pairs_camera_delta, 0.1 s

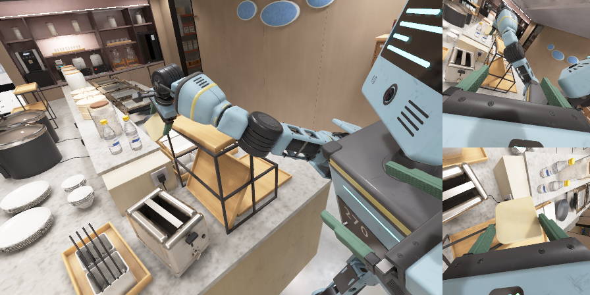R -226 -96 781, -35 50 79, -54 -80 27, 92. L 202 68 300, -34 -39 85, 82 -57 6, 110. Camera 1639, -12 -85 -52

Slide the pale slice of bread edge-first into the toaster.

R: position x=-15 y=+47 z=-11 rotation rx=+2.0 ry=+1.3 rz=-4.6 grip=-1 | L: position x=+0 y=+0 z=+0
